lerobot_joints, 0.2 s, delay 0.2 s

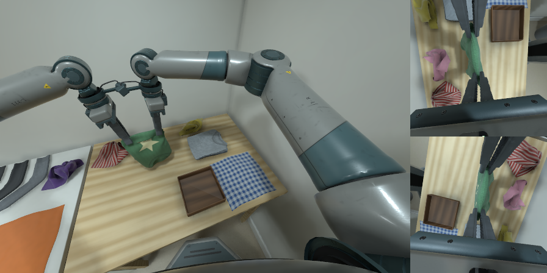R joints 97 2 -90 84 101 -86 -28, 564 141 260, -5 11 -99, 94 35 -1, 9. L joints 90 54 -79 116 -79 93 -7, 524 253 261, -5 -15 -99, -94 -34 9, 8. Torso joints 738. Base. Camera 136 -6 663, 68 -8 -73, -11 -99 0
{"right_j1.pos": 97.3, "right_j2.pos": 1.5, "right_j3.pos": -89.7, "right_j4.pos": 83.8, "right_j5.pos": 100.8, "right_j6.pos": -85.5, "right_j7.pos": -28.2, "right_grip.pos": 7, "left_j1.pos": 90.1, "left_j2.pos": 53.9, "left_j3.pos": -79.2, "left_j4.pos": 115.9, "left_j5.pos": -79.2, "left_j6.pos": 93.5, "left_j7.pos": -6.5, "left_grip.pos": 6, "t1.pos": 737.9, "forward.pos": 0.0, "left.pos": 0.0, "turn_left.pos": 0.0}

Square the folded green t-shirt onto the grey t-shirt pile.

{"right_j1.pos": 96.8, "right_j2.pos": 3.7, "right_j3.pos": -88.2, "right_j4.pos": 79.0, "right_j5.pos": 102.0, "right_j6.pos": -89.3, "right_j7.pos": -44.9, "right_grip.pos": 5, "left_j1.pos": 90.4, "left_j2.pos": 49.2, "left_j3.pos": -78.7, "left_j4.pos": 113.1, "left_j5.pos": -77.3, "left_j6.pos": 91.7, "left_j7.pos": 5.9, "left_grip.pos": 5, "t1.pos": 737.9, "forward.pos": 0.2, "left.pos": -0.1, "turn_left.pos": 0.0}
